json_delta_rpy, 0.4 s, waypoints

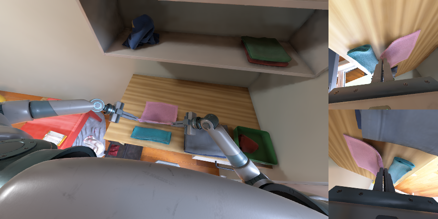R 433 4 896, 16 67 -73, -97 -3 -24, 4. L 432 270 895, 17 -67 -73, 97 -2 24, 4. Base. Head 10 58. Camera 121 14 1582, 52 9 -85, 17 -98 0

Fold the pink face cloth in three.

{"right": {"position": {"x": -8.0, "y": 0.3, "z": -4.4}, "rotation": {"roll": -0.3, "pitch": 0.8, "yaw": 0.0}, "grip": 0.02}, "left": {"position": {"x": -7.9, "y": -0.6, "z": -4.0}, "rotation": {"roll": -0.1, "pitch": 0.6, "yaw": 0.0}, "grip": 0.05}, "base": {"forward": 0.1, "left": 0.0, "turn_left": 0.0}}
